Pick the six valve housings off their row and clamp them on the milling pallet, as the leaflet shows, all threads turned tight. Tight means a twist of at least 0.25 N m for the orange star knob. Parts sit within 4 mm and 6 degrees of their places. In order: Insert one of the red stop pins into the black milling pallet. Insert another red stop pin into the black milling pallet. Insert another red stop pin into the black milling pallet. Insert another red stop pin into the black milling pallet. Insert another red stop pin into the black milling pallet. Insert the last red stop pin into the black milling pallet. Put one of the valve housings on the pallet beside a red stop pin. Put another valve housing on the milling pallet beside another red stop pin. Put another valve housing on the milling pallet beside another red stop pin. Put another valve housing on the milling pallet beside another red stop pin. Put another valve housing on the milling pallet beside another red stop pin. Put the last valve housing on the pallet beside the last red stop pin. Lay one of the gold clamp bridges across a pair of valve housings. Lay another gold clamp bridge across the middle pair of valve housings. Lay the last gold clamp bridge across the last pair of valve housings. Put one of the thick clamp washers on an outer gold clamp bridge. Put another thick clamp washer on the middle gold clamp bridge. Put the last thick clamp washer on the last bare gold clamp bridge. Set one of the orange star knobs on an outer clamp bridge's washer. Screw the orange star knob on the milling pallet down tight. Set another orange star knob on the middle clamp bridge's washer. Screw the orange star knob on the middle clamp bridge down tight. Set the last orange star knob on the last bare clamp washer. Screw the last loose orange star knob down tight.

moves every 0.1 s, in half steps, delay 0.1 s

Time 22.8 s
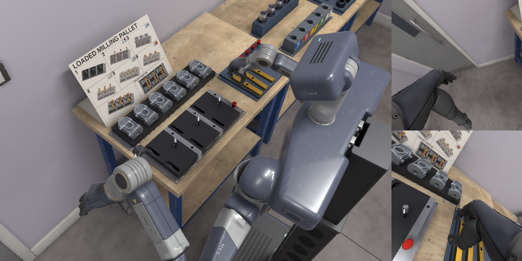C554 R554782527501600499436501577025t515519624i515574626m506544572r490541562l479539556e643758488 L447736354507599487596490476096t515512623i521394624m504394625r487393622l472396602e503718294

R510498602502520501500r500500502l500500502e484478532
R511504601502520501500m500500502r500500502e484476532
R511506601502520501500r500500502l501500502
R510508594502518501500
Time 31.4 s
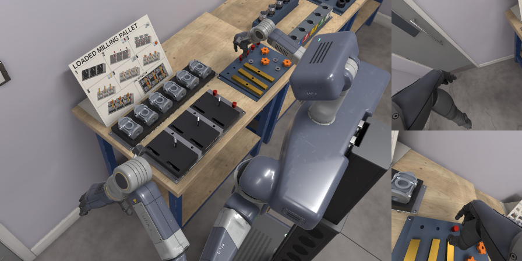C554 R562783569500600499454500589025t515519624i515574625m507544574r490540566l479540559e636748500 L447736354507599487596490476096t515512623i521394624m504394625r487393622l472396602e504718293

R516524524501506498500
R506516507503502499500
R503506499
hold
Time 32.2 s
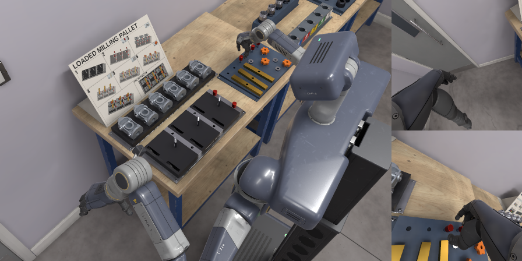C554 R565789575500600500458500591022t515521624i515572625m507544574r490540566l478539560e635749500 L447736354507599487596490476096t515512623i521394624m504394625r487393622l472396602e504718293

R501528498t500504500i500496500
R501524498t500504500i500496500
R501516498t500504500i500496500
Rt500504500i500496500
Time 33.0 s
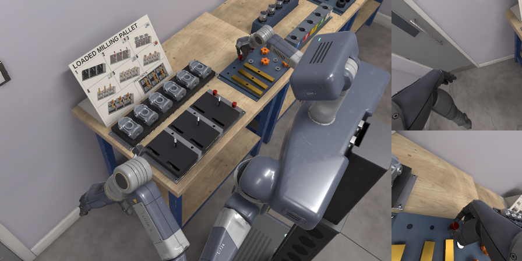C554 R565795575500600500458500591008t515531625i515563626m507544574r490540566l478539560e634752498 L447736354507599487596490476096t515512623i521394624m504394625r487393622l472396602e504718293

R503500499t500503499i500497499
Rt500508497i501492497m500500498r500500498l501501498
Rt501513495i502487495m500500497r500500497
R501496498t501514496m500500497r500500497l501500497
R501482498t502514496i502487496m500500497r500500497l501500497
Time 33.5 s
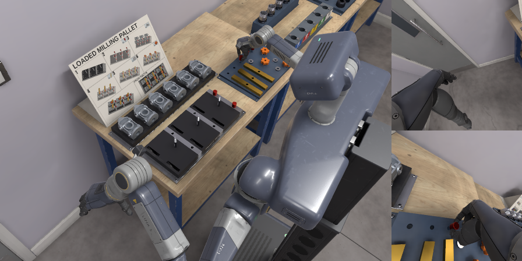C554 R565795575500600500458500591005t515532624i515561625m507544572r490540564l479539558e634752498 L447736354507599487596490476096t515512623i521394624m504394625r487393622l472396602e504718293

R499464493m500500497r500500497e507484509
R492452473500498500500m500500497r500500497l500500498e513484506
R484448447500494500500m500500497r500500497l500500498e514492497
R475456422500490500500e515500491
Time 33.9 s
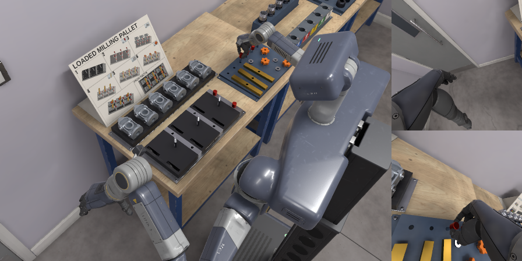C554 R564789572500600500457500590005t515532624i515561625m507544569r490540561l479539555e636750499 L447736354507599487596490476096t515512623i521394624m504394625r487393622l472396602e504718293

R471466407500488500500m500500497r500501497l500501498e514506488
R469468401498488499500e508508491
R467470401497488501500m500500497l500501498e502506494
R465470400497488501500e496504498
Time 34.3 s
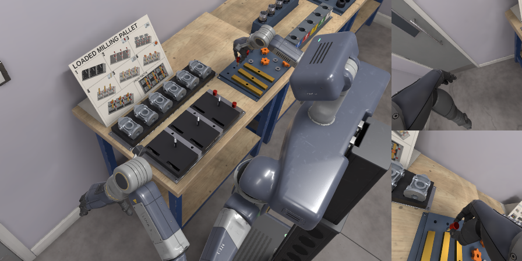C554 R558780554500600501450500587005t515532624i515561625m507544565r490541557l479540552e639751496 L447736354507599487596490476096t515512623i521394624m504394625r487393622l472396602e504718293

R467470401498488499500m500501498r500501499l500501499e492502503
R467470401500488500500e486500507
R465470400500488500500e479498513
R467470401498486499500r499502499e470496520
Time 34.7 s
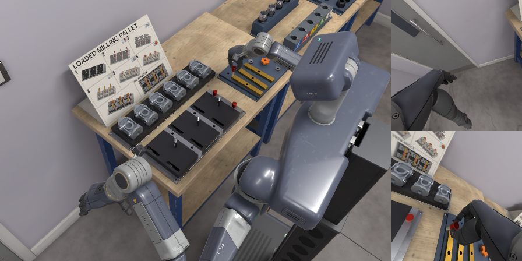C554 R550774532500600501443499582006t515532624i515561625m507545563r490541556l478541551e638752496 L447736354507599487596490476096t515512623i521394624m504394625r487393622l472396602e504718294

R467470401498486499500e463494525
R467476401498488499500e454494526
R467484401498488499500e446494525
R465498400500488500500e441502520
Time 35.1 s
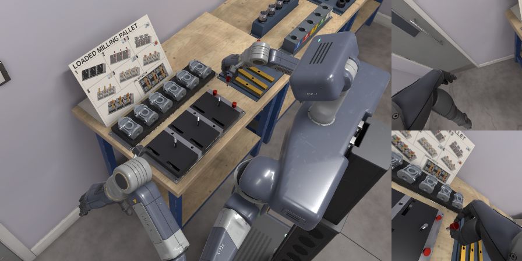C554 R542768510500600500435500576006t515532624i515561625m507545563r490543556l478542551e630751501 L447736354507599487596490476096t515512623i521394624m504394625r487393622l472396602e503718294

R467514401500488500500e438510512
R468530403497488501500e440518502
R469540406497488501500e442522497
R474544415500488500500e445522491
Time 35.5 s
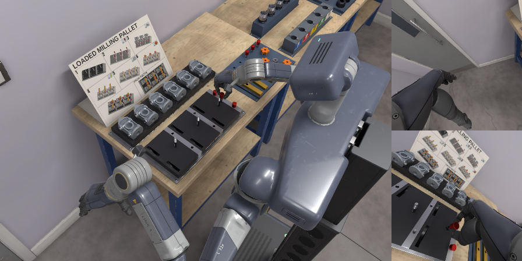C554 R534771489500600500428500570006t515532624i515561625m507545563r490543556l478542551e617753503 L447736354507599487596490476096t515512623i521394624m504394625r487393622l472396602e504718294

R477544427500490500500e454522486
R486542452e475518487
R495536476
R501520492
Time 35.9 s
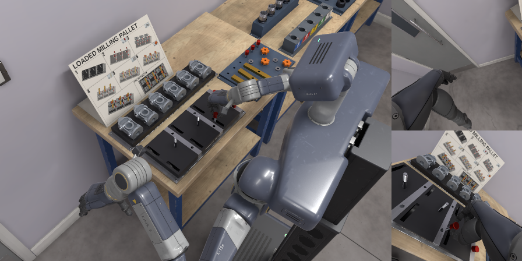C554 R529781473500600500424500565006t515532624i515561625m507545563r490543556l478542551e608757501 L447736354507599487596490476096t515512623i521394624m504394625r487393622l472396602e504718293

hold
R502500501500498500500
hold
hold
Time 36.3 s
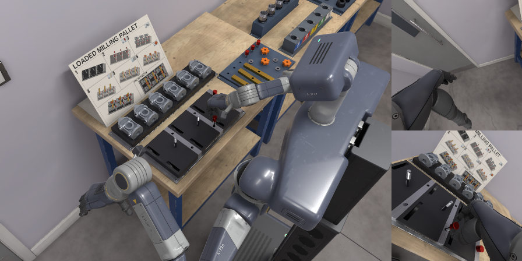C554 R529783472500600500423500564006t515532624i515561625m507545563r490543556l478542551e608758500 L447736354507599487596490476096t515512623i521394624m504394625r487393622l472396602e504718293

R504498502
hold
R502504501
R501514503
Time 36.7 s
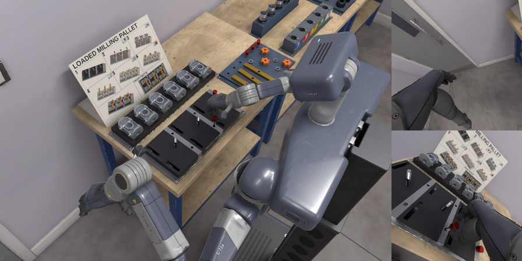C554 R529783472500600500423500564006t515532624i515561625m507545563r490543556l478542551e608758501 L447736354507599487596490476096t515512623i521394624m504394625r487393622l472396602e504718293

R501524503
R502528501
R503528499
R505530498
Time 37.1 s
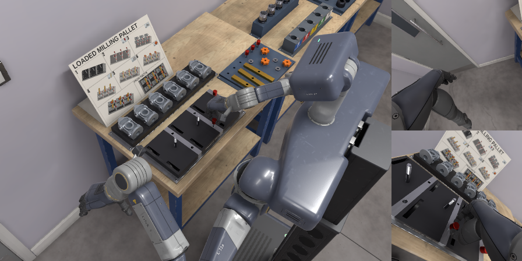C554 R529789473500600500423500564006t515532624i515561625m507545563r490543556l478542551e611759499 L447736354507599487596490476096t515512623i521394624m504394625r487393622l472396602e504718293

R503526499
R503512499
Rt503513496
hold
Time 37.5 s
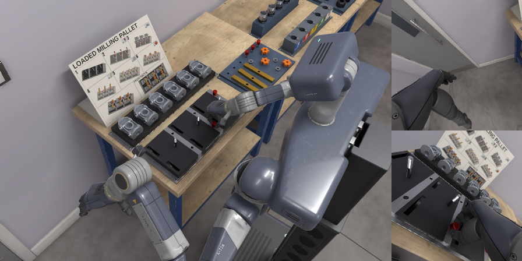C554 R529793472500600500423500564006t515532624i515561625m507545563r490543556l478542551e613761498 L447736354507599487596490476096t515512623i521394624m504394625r487393622l472396602e503718294

hold
hold
hold
R504500502
hold
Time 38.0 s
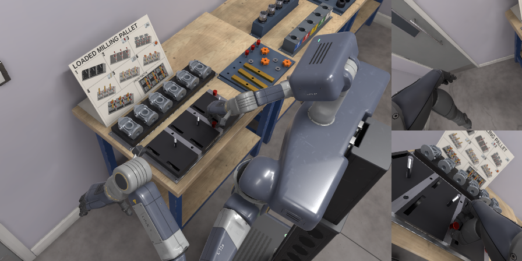C554 R529793472500600500423500564006t516532624i515561625m507545563r490543556l478542551e613761498 L447736354507599487596490476096t515512623i521394624m504394625r487393622l472396602e503718294

hold
Rt501510497i501491497
Rt500503499i500497499
Rt500499500i500501500
R502496501t500498500i500502500
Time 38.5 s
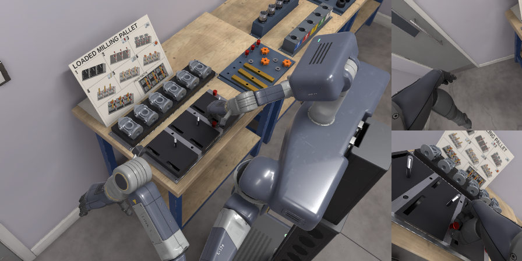C554 R529793472500600500423500564006t516532624i515562625m507545563r490543556l478542551e614760498 L447736354507599487596490476096t515512623i521394624m504394625r487393622l472396602e503718294

R504480502t500497500i500503500
R506458507500502500500t500496500i500504500e489488510
R512444527500504500500t500490500i500510500m500499505r500498504l500499504e499478517
R522440551500506500500m500499506r500499504l500499503
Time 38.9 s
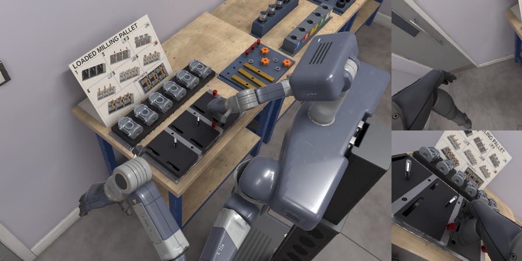C554 R529789473500600500424500565012t516529624i515565625m507545563r490543556l478542551e612759499 L447736354507599487596490476096t515512623i521394624m504394625r487393622l472396602e504718294

R530446572500508500500t499494500m499500506r500498507l501498506
R536454583500508500500m499500506r500500504l501500503
R537464590500510500500t499499500m500499505r500500503l500500503e564474504
R537476595500512500500i500501500m500499504r500500502l500500502e564478497
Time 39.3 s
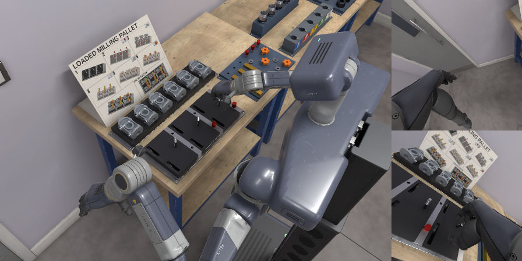C554 R535777487500600500427500569024t515520624i515574625m506544570r490541562l478540557e621754502 L447736354507599487596490476096t515512623i521394624m504394625r487393622l472396602e504718293

R539492595500512500500m500500502r500500502e565486487
R539504595502510501500e562492479
R541508596502510501500r500499501l501500501e552494477
R541508596500510500500r500499501e541494481
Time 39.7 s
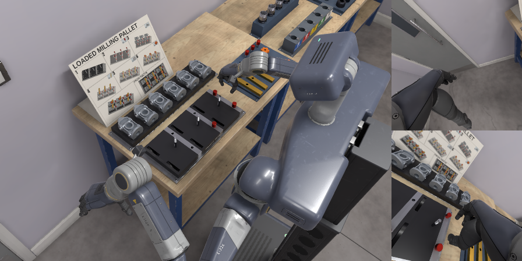C554 R543775508500600500433500574024t515520624i515575625m506543574r490541565l478540559e634750499 L447736354507599487596490476096t515512623i521394624m504394625r487393622l472396602e504718293

R539510595500512500500e532494486
R539510595502512501500r500500501e524494491
R539510595502512501500e518492495
R539508595500510500500e512490498
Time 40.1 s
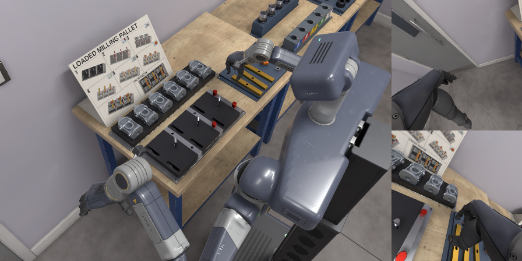C554 R552777530500600500440500580024t515520624i515575625m506544574r490540566l479540559e642749495 L447736354507599487596490476096t515512623i521394624m504394625r487393622l472396602e504718294

R539508595500510500500l500499500e506490502
R539510595502512501500e501490507
R539510595502512501500e498488510
R539510595502510501500e493488512
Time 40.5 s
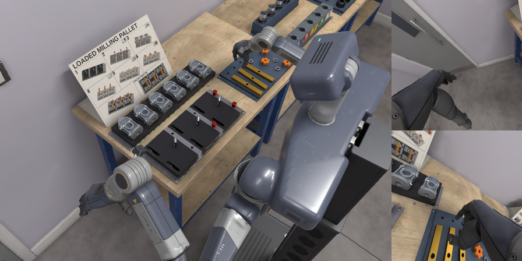C554 R560779551500600499446501584024t515520624i515575625m506544574r490540566l478539560e643747496 L447736354507599487596490476096t515512623i521394624m504394625r487393622l472396602e504718294

R538510593502510501500e487486516
R538510593502512501500e483486519
R536512588502510501500e478486521
R530514576502508501500e476488520
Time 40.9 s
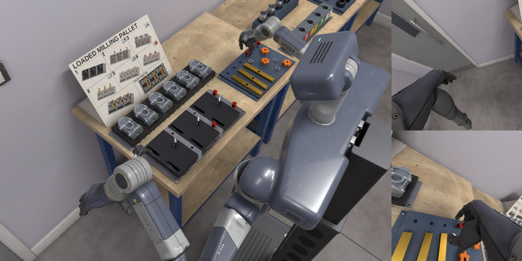C554 R568782572500600500453500589024t515520624i515575625m506544574r490540566l478539559e641743500 L447736354507599487596490476096t515512623i521394624m504394625r487393622l472396602e504718293

R521522548500506500500
R512526523500504500500
R505516509
hold
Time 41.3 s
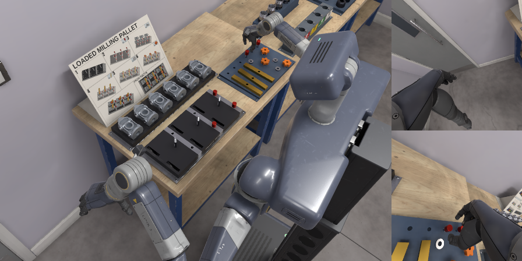C554 R573786584500600499458501591024t515520624i515575625m506544574r490540566l478539559e637742502 L447736354507599487596490476096t515512623i521394624m504394625r487393622l472396602e504718293

hold
hold
hold
R501500498
R500498496
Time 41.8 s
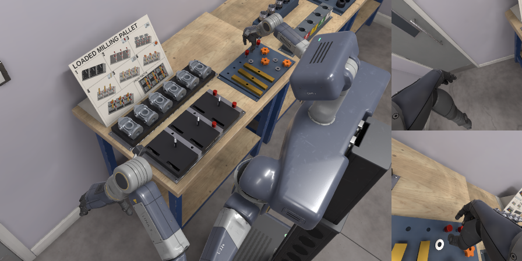C554 R573787584500600499458500591024t515520624i515575625m506544574r490540566l478539559e637743502 L447736354507599487596490476096t515512623i521394624m504394625r487393622l472396602e504718293

R500498496
hold
hold
R500508500t500504500i500497500
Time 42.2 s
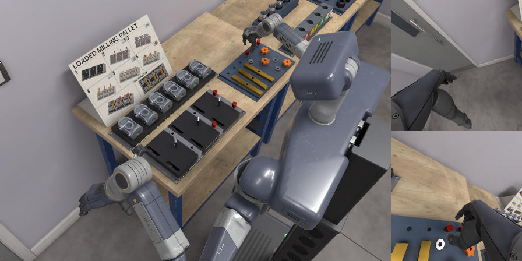C554 R573787584500600499458500591024t515520624i515575625m506544574r490540566l478539559e637743502 L447736354507599487596490476096t515512623i521394624m504394625r487393622l472396602e504718293

R502520501t500505500i500496500
R503528499i500496500
R503528499t500504500i500496500
R501524498t500503500i500496500
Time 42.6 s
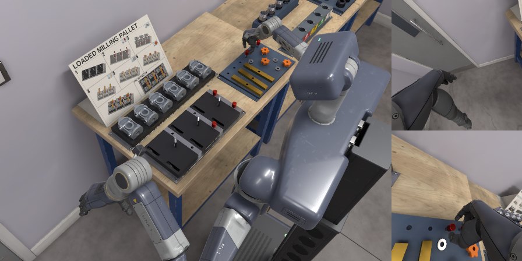C554 R573792584500600499458501591018t515524624i516571625m506544574r490540566l478539559e636745502 L447736354507599487596490476096t515512623i521394624m504394625r487393622l472396602e504718293

R501516498t500504500i499496500
Rt500504500i499496500
Rt500504500i500495500
Rt500504500i501495500
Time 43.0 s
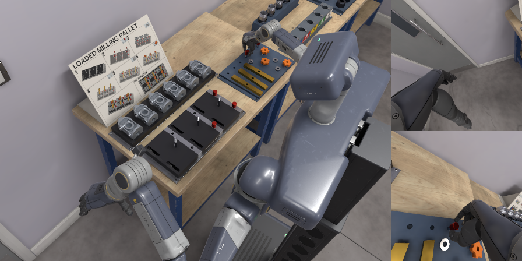C554 R573795584500600499458500591011t515529624i515566625m506544574r490540566l478539559e635746501 L447736354507599487596490476096t515512623i521394624m504394625r487393622l472396602e504718293

Rt500504500i501495500
Rt500504500i500495500
Rt500502499i500497499
Rt501508497i501492497m500500498r500500498l501501498
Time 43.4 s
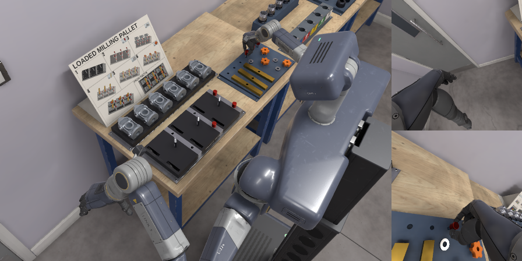C554 R573795584500600499458500591007t515531625i515562626m506544574r490540566l478539559e635746501 L447736354507599487596490476096t515512623i521394624m504394625r487393622l472396602e504718293

Rt501513495i502487495m500500497r500500497
R501496498t501514496m500500497r500500497l501500497
R501482498m500500497r500500497l501500497
R499464493i502488496m500500497r500500497
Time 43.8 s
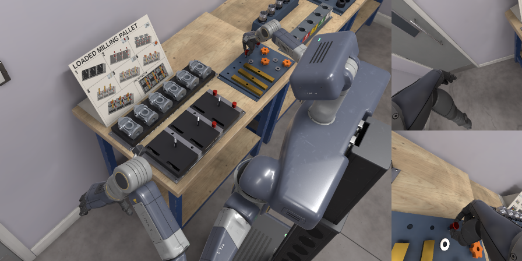C554 R573795584500600499458501591005t515532624i516561625m506544571r490540563l479539557e635746501 L447736354507599487596490476096t515512623i521394624m504394625r487393622l472396602e504718293

R487454475502498501500m500500497r500500497l500500498e514484504
R470450452503494499500m500500497r500500497l500500498
R455460428500490500500
R445470415498488499500m500500497r500501497l500501498
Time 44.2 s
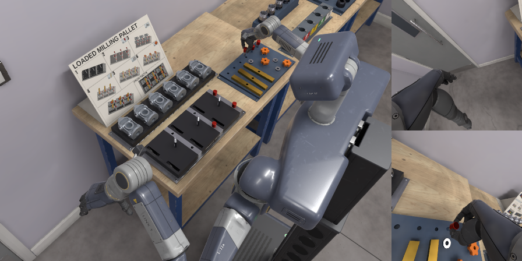C554 R568785577500600501455499589005t515532624i516561625m506544568r490540560l479539554e638744501 L447736354507599487596490476096t515512623i521394624m504394625r487393622l472396602e504718293

R441478409498488499500e499504497
R441480409500488500500m500500497l500501498e496502500
R441482409500488500500e490504502
R441486409497488501500t502513496m500501498r500501499l500501499e482504507
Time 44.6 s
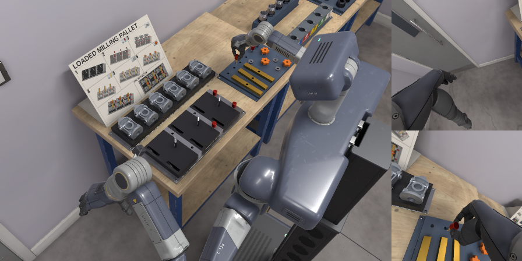C554 R555780558500600501447499585005t515532624i516561625m507544564r490541557l478541552e639745500 L447736354507599487596490476096t515512623i521394624m504394625r487393622l472396602e504718293

R441486409498488499500e478504510
R441488409500488500500e470504513
R441488409500488500500r499501499e465502515
R441488409498488499500e458502517
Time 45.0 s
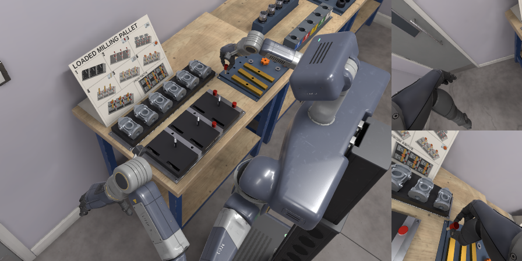C554 R542778538500600501440499580006t515532624i516561625m507545563r490542556l478541551e634746502 L447736354507599487596490476096t515512623i521394624m504394625r487393622l472396602e504718294

R441490409497488501500e451500518
R441494409500488500500e445502517
R441498409500488500500e439502515
R441502409500488500500e434504513
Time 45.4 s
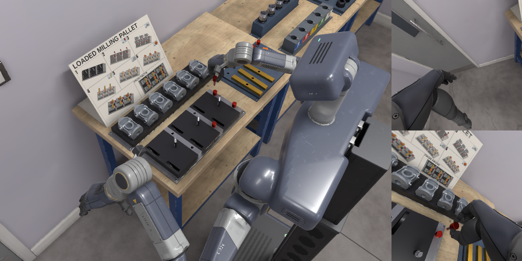C554 R528776518500600501433500574006t515532624i516561625m507545563r489542556l478542551e624747505 L447736354507599487596490476096t515512623i521394624m504394625r487393622l472396602e504718294

R441508409500488500500e429506508
R443512410497488501500e427508503
R447512416497488501500e428506499
R453514427500490500500e433506495
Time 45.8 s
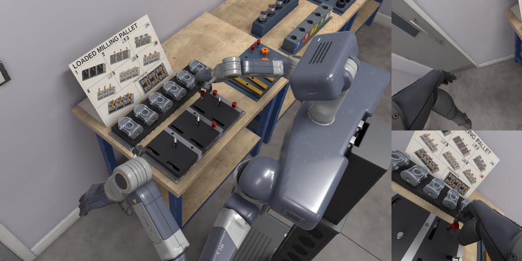C554 R515778498500600500427500568006t515532624i516561625m507545563r489542556l478542551e609748507 L447736354507599487596490476096t515512623i521394624m504394625r487393622l472396602e504718293

R468522449500494500500e456510492
R486526472499496502500e482512490
R498516490
hold
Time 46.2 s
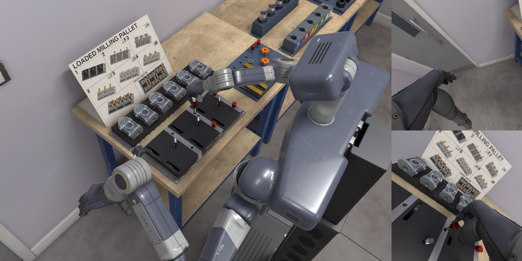C554 R509783489500600500423500564006t515532624i516561625m507545563r489542556l478542551e599750506 L447736354507599487596490476096t515512623i521394624m504394625r487393622l472396602e504718293

R502500501500500500500
hold
R502500501
R502508501
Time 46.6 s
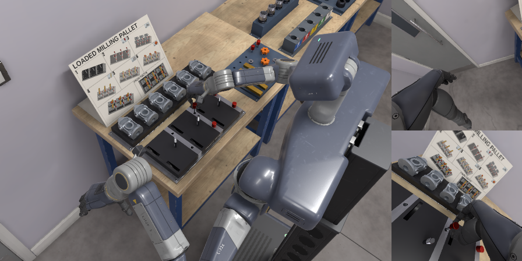C554 R509783489500600500423500564006t515532624i516561625m507545563r489542556l478542551e599750506 L447736354507599487596490476096t515512623i521394624m504394625r487393622l472396602e504718293

R502520501
R502526501
R503528499
R503530499
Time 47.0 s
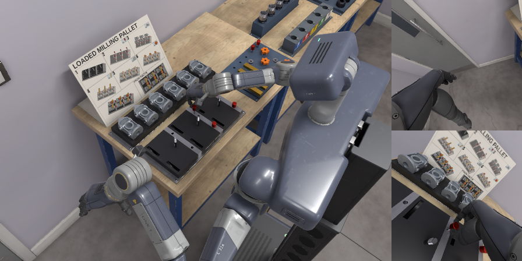C554 R509788489500600500423500564006t515532624i516561625m507545563r489542556l478542551e600752505 L447736354507599487596490476096t515512623i521394624m504394625r487393622l472396602e504718293

R504530502
R503520499
hold
R503500499
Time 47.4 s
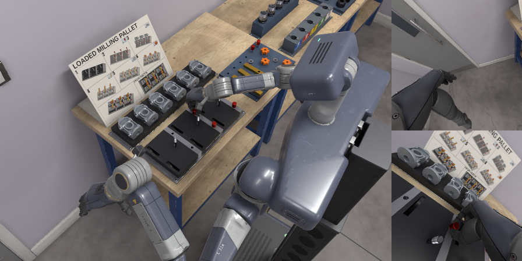C554 R509793489500600500424500564006t515532624i516561625m507545563r489542556l478542551e601755503 L447736354507599487596490476096t515512623i521394624m504394625r487393622l472396602e504718293

hold
Rt502510497i501491497
Rt501503499i501497499
Rt500499500i500501500
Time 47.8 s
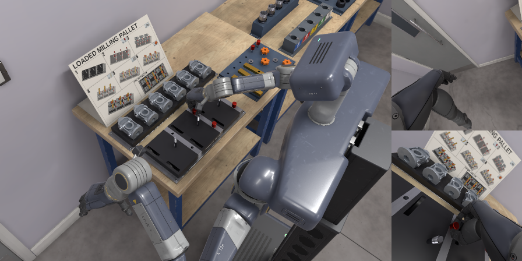C554 R509793489500600500423500564006t515532624i515561625m507545563r489542556l478542551e601755503 L447736354507599487596490476096t515512623i521394624m504394625r487393622l472396602e504718293

Rt500498500i500502500
R502496501t500497500i500503500e498492506
R504478502t500496500i500504500e493486510
R508458508t500490500i499510500m500498503r500500503l500499504e495482511
